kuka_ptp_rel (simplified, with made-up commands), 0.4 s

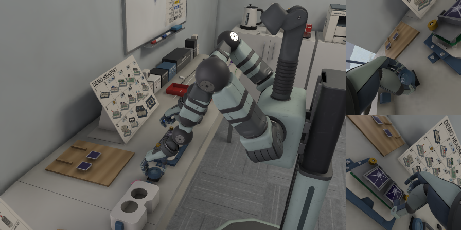R joints 133 3 66 113 65 2 17, 452 11 86, -4 0 -100, 100 1 -4, 32, tips 13 9 91, 13 70 92, 5 37 62, -9 34 55. L joints 152 21 14 139 30 22 7, 429 234 33, 0 0 -100, -98 -18 0, 43, tips 12 -11 104, 17 -65 106, 3 -68 105, -10 -65 102. Torso joints 560. Base. Camera 46 1076 752, 31 -83 -47, -93 -37 3

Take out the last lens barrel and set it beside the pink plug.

R: PTP_REL {A1 -0.04, A2 -0.05, A3 -0.03, A4 -0.04, A5 -0.02, A6 0.01, A7 0.01}
R: GRIP(32.5)
L: PTP_REL {A1 -1.15, A2 -0.15, A3 -0.06, A4 -0.19, A5 -0.19, A6 0.97, A7 0.08}
L: GRIP(46.3)
L: SET_thumb({thumb_x 0.1, thumb_y 18.2, thumb_z 3.1})
L: SET_index({index_x 0.5, index_y -9.6, index_z 1.1})
L: SET_middle({middle_x 0.1, middle_y -7.1, middle_z 1.1})
L: SET_ring({ring_x 0.0, ring_y -3.7, ring_z 0.9})
